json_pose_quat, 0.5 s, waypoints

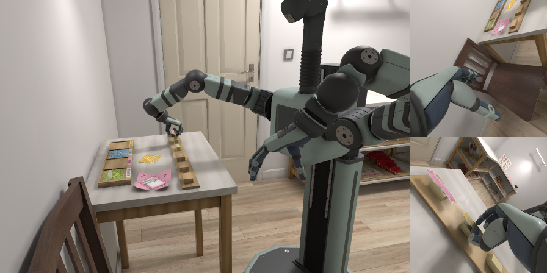R 351 -527 38, -7 1 -100, -99 11 7, 2, tips 15 28 91, 16 48 92, 5 37 58, -8 34 52. L 436 304 202, -1 0 -100, -77 64 1, 81, tips 13 10 103, 18 -89 104, 3 -89 105, -11 -90 102. Base. Camera 821 741 476, -42 -85 -31, -89 45 -3
{"right": {"position": [0.351, -0.527, 0.038], "rotation": [0.022, 0.665, -0.746, -0.027], "gripper": 0.002, "thumb": [0.015, 0.028, 0.091], "index": [0.016, 0.048, 0.092], "middle": [0.005, 0.037, 0.058], "ring": [-0.008, 0.034, 0.052]}, "left": {"position": [0.436, 0.304, 0.202], "rotation": [0.004, 0.425, -0.905, -0.001], "gripper": 0.081, "thumb": [0.013, 0.010, 0.103], "index": [0.018, -0.089, 0.104], "middle": [0.003, -0.089, 0.105], "ring": [-0.011, -0.090, 0.102]}, "base": [0.000, 0.000, 0.000]}

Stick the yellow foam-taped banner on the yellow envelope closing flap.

{"right": {"position": [0.374, -0.510, 0.053], "rotation": [0.026, 0.787, -0.617, -0.020], "gripper": 0.000, "thumb": [0.015, 0.029, 0.090], "index": [0.016, 0.046, 0.091], "ring": [-0.008, 0.034, 0.053]}}
